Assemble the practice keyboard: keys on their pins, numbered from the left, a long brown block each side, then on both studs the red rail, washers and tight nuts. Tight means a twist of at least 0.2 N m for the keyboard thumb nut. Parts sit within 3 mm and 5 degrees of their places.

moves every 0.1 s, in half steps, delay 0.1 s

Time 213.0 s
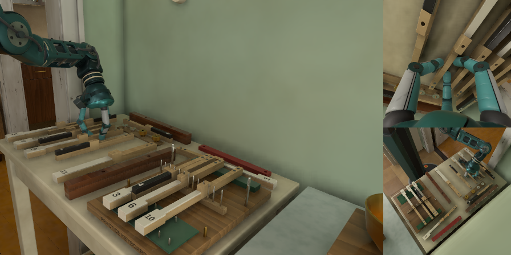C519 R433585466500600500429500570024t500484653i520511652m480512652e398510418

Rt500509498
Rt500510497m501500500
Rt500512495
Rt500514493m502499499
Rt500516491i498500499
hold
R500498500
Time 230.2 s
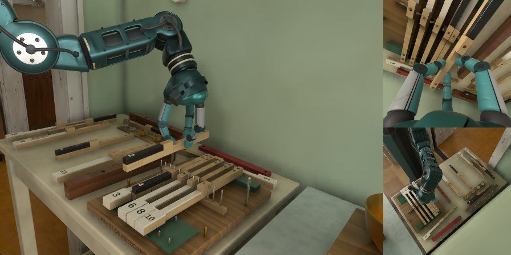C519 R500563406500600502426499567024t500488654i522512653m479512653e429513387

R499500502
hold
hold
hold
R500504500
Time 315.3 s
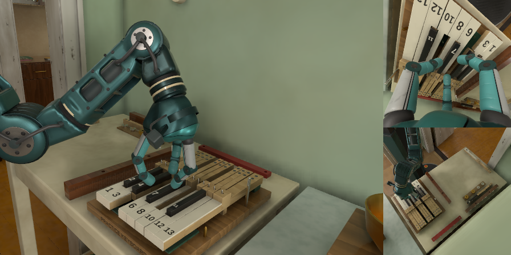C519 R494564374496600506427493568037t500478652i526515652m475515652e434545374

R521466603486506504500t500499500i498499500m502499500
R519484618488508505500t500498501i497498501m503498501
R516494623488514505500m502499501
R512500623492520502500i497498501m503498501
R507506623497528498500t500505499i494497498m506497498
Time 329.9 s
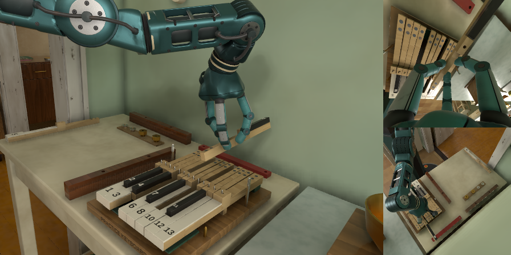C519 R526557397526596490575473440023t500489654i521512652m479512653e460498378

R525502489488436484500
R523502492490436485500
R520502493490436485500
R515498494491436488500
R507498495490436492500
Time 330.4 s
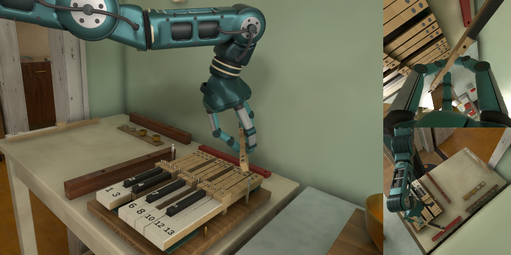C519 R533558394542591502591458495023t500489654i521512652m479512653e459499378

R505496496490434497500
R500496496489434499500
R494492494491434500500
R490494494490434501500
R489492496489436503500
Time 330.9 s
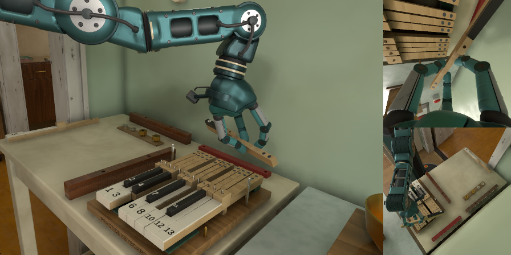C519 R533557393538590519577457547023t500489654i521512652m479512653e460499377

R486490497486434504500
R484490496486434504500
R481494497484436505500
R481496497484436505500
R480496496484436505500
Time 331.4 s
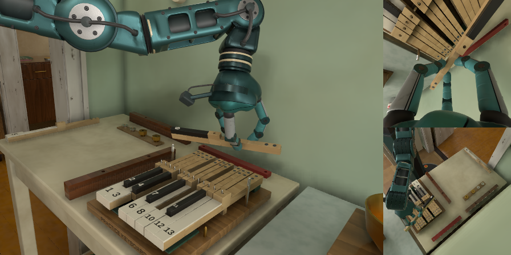C519 R529555392520594526535468588023t500489654i521512652m479512653e459501378

R479496497482436504500
R479500497481436501500
R478502499484436500500
R479506497484436500500
R480508498483438497500
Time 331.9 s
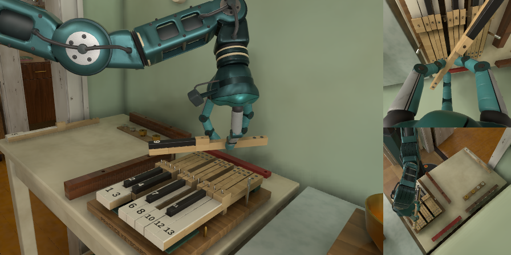C519 R523554391504598518478484596023t500489654i521512652m479512653e455512381

R480512498482440495500
R485514498483444493500
R488518500485452494500
R493528501490468494500
R496536500495484497500
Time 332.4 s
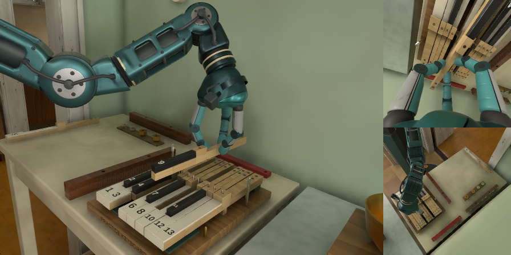C519 R518558390503600502429501570023t500489654i521512652m479512653e446529383

R498526499
hold
R500500500
hold
hold
R500504500
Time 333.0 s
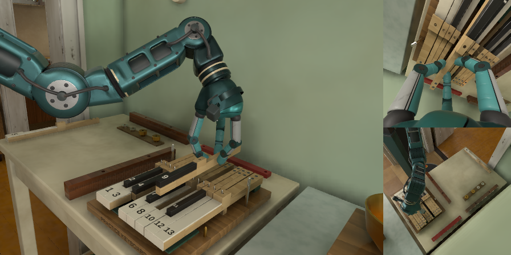C519 R518563390504600501426502567023t500489654i521512652m479512653e444531382

R500510500
R500512500
R500510500
R497508501
R497508501
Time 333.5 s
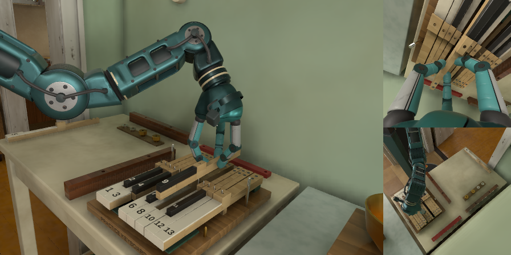C519 R518565390504600501426502567023t500489654i521512652m479512653e444531382

R500506500
R501506498
R500506500
R500506500
R500504500
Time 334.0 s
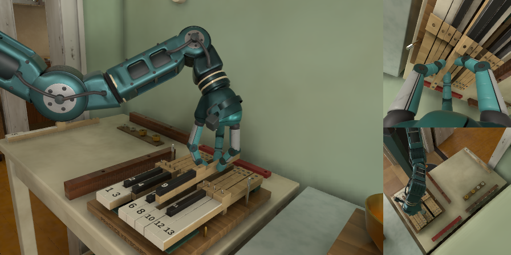C519 R518567390504600501426502567023t500489654i521512652m479512653e443532382

R501502498
R500502500
R498502503
R497502501
R500504500
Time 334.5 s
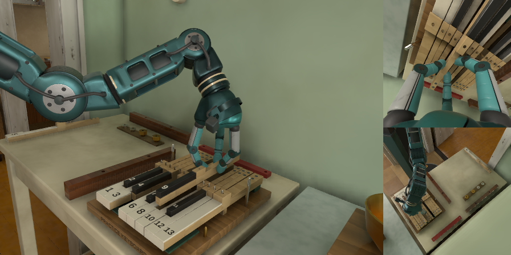C519 R518568390504600501426502567023t500489654i521512652m479512653e443533382

R501508498
R500512500
R500514500
R500512500
R500508500
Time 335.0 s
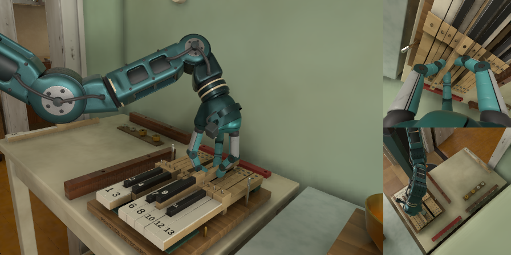C519 R518571390504600501426502567023t500489654i521512652m479512653e443533382

hold
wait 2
Rt500495499i504503499m495503499
Rm496502499
Rt500495499m496502499
Rt500495499i505503500m495503500
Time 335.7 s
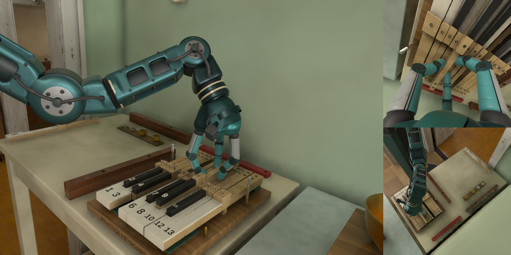C519 R518572390504600501426502567031t500485653i524514652m476514652e442534382

Rt500496500m497502501
Rt500499500i503502501m498501501
Rt500502501
Rt500503500
hold
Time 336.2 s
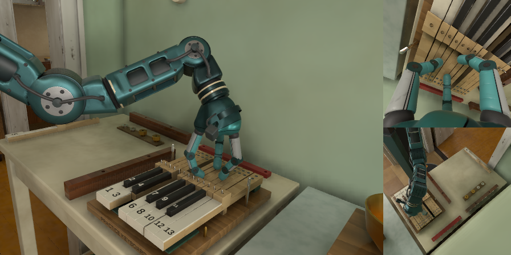C519 R518572390504600501426502567038t500482653i528516652m472516653e442534382

hold
R499470502500502500500t500490500i495497500m504497500
R498442508500510500500t500484500i499500500m499500500
R491436536501532503500t500482500i503502500m496503500
R483444568501552507500
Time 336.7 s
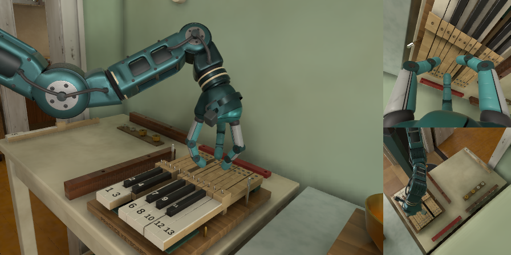C519 R518564391504600501431502572042t500472653i526515652m474515653e444531383

R475462598500556504500
R469480613500552500500
R465494620504546497500
R464502619507542492500
R463512617513542489500
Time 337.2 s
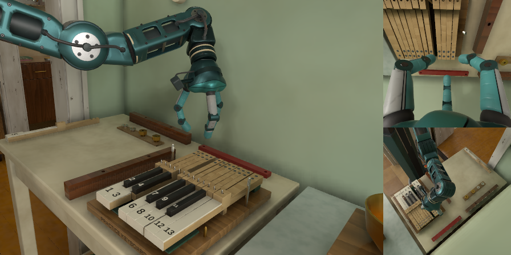C519 R510557420504600502472499596055t500464653i531518653m469518653e447512400

R464518615521548487500
R466526607530558487500
R466532598535566490500
R467532585537574495500
R468528574537580500500
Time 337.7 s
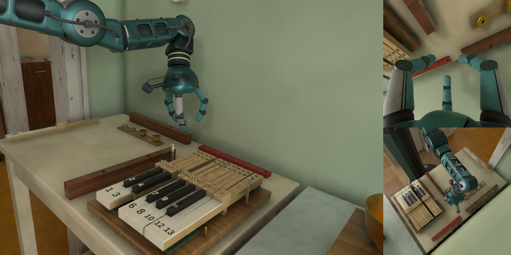C519 R499565452522595520530474592055t500464653i531518653m469518653e441502414

R467524559533582507500
R463518550527582513500
R456512542522582519500
R451508539516584525500
R444504535510584528500
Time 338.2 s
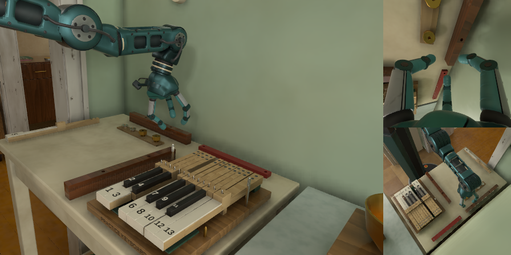C519 R488569465527594520587467536055t500464653i531518653m469518653e439503416

R437498531504582530500
R424498529501578530500
R417492530500576530500
R407490528497572526500
R401488525498568520500
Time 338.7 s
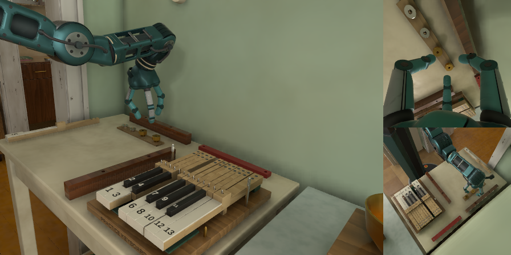C519 R466568473511599505594492467055t500464653i531518653m469518653e431517417

R402486521500562512500
R409486516505556507500
R423488512509548505500
R442490509510540503500
R470494504505524503500
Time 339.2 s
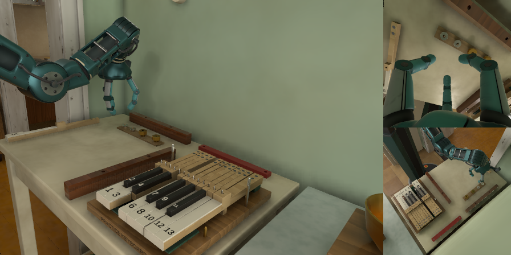C519 R443564478506600506567501426055t500464653i531518653m469518653e417536414

R490500501
hold
hold
hold
hold
R496500503 B500500499
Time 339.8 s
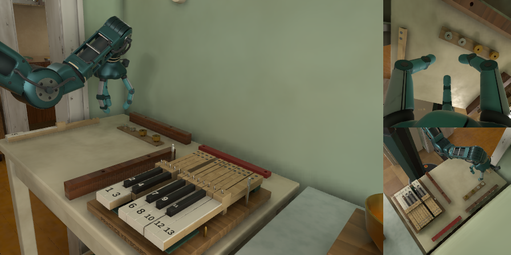C519 R442564478505600507565502424055t500464653i531518653m469518653e416537413

R496500503 B500500497
R497500501 B499500495
R496500503500498500500 B499500494
R494498503 B499500492
R491498504500498500500 B500500491
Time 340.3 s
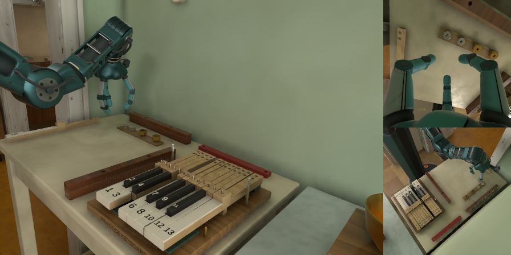C519 R443564478505600506564502423055t500464653i531518653m469518653e416537413

R487500507500498500500 B500500491
R483502511500496500500 B499500491
R480500512500496500500 B499500489
R481498510500496500500 B499500487
R483500511500496500500 B499500486
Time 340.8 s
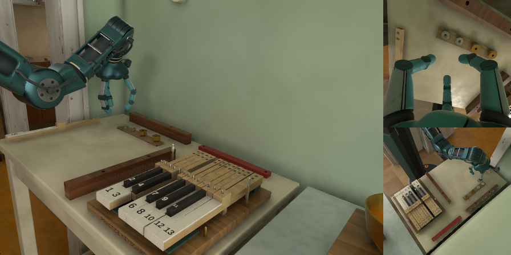C519 R444564477506600506563501423055t500464653i531518653m469518653e417537413

R476500514500494500500 B499500485
R473500515500494500500 B499500484
R472500517500494500500 B499500484
R471500516500494500500 B499500483
R470500518500494500500 B499500482
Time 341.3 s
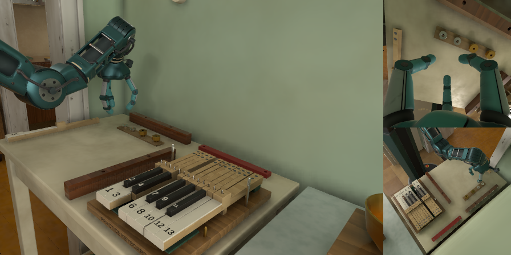C519 R445564477506600506563501422055t500464653i531518653m469518653e418537412

R467500518500494500500 B498500481
R466500520502492501500 B498500481
R464500519502492501500 B499500479
R463500521500492500500 B499500479
R462500523500492500500 B498500479
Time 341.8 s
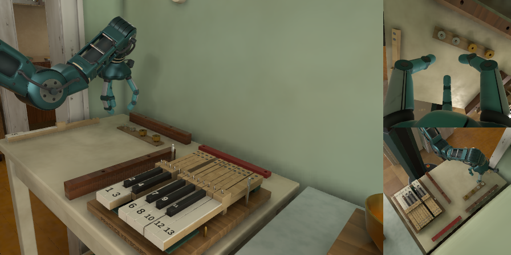C519 R446564476506600507562502422055t500464653i531518653m469518653e419537411

R460500523500492500500 B498500478
R458498522500492500500 B498500476
R458498522500492500500 B498500476
R457500524500490500500 B499500476
R456500526500490500500 B499500476
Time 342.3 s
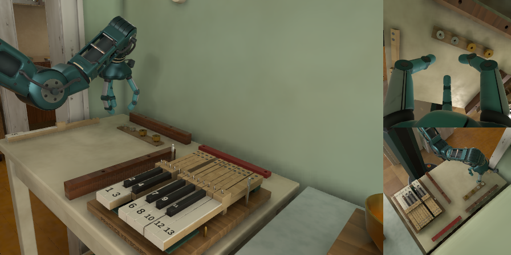C519 R447564476506600506562501421055t500464653i531518653m469518653e420537411

R455500528500490500500 B498500477
R453500527500490500500 B498500476
R452500524500490500500 B498500475
R454500525502490501500 B498500475
R453500527502490501500 B498500475
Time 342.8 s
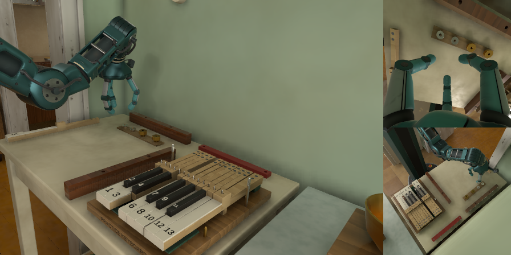C519 R447564476506600506562501422055t500464653i531518653m469518653e421537410

R453500527500490500500 B499500475
R453500527500490500500 B498500475
R453500527500490500500 B498500475
R451500526500490500500 B498500475
R451500526500490500500 B499500476
